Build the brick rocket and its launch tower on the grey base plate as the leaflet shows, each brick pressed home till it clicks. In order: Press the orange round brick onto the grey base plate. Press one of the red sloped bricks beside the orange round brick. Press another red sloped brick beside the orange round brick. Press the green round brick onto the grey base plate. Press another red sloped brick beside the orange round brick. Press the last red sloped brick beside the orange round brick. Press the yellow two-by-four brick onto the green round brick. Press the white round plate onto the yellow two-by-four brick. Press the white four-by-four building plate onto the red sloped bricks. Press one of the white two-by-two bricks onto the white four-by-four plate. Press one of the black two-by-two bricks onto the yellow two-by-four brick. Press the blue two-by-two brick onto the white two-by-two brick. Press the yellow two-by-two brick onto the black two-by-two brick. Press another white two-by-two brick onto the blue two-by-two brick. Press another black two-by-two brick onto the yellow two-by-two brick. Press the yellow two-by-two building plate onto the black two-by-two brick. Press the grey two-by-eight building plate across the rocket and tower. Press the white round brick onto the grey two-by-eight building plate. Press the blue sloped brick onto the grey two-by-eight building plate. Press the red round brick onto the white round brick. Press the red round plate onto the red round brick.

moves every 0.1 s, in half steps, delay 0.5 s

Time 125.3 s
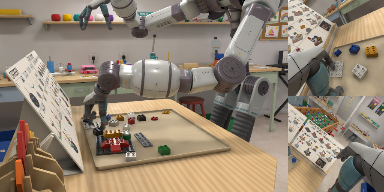C513 R438493619500600500410500456119t521486652i530630654m506630655e491491729 L450596521498600502575502434039t522483646i522402646m508446593e577542510

L512522495
L509518498i501505501
L507512499i501507501
L506502501494504492500i501509501
L500488503495512494500i501510501
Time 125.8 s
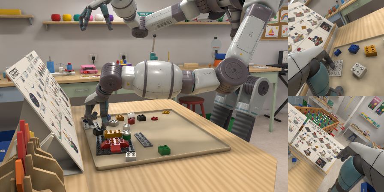C513 R438494619500600500410500456119t521486652i530630654m506630655e491492729 L452596520497600503575504434042t522484646i521396647m508446593e579543509

L492476509496522495500i501510500
L480470519497540497500i501504499
L472476528497556497500i500498499
L471484531499562498500
L473488527499556498500i500497500
